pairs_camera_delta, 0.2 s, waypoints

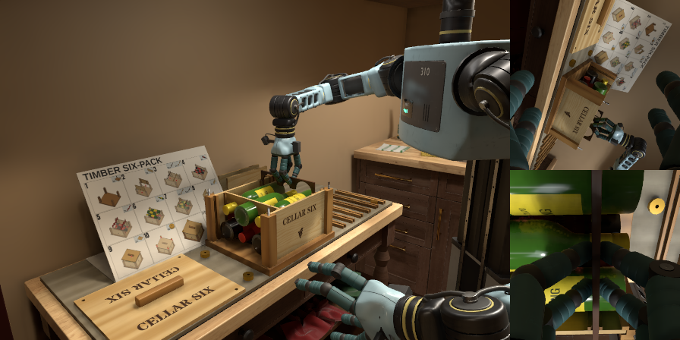R 96 28 1146, 5 96 29, 69 -24 69, 0, tips 19 -7 130, 19 9 130, -19 8 131, -19 -7 130. L 114 211 592, -62 13 78, -51 -82 -27, 100, tips 19 58 131, 19 -58 131, -19 -58 131, -19 58 131. Base. Camera 533, -3 -96 -27

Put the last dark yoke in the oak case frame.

R: position x=+0 y=+5 z=+1 grip=+1 thumb thumb_x=+0 thumb_y=+24 thumb_z=-15 index index_x=+0 index_y=-35 index_z=-27 middle middle_x=+0 middle_y=-36 middle_z=-26 ring ring_x=+0 ring_y=+34 ring_z=-26 | L: position x=+0 y=+0 z=+0 rotation rx=+0.1 ry=+0.0 rz=+0.0 grip=+1 thumb thumb_x=+0 thumb_y=+0 thumb_z=+0 index index_x=+0 index_y=+0 index_z=+0 middle middle_x=+0 middle_y=+0 middle_z=+0 ring ring_x=+0 ring_y=+0 ring_z=+0 | base forward=+0 left=+0 turn_left=+0.0
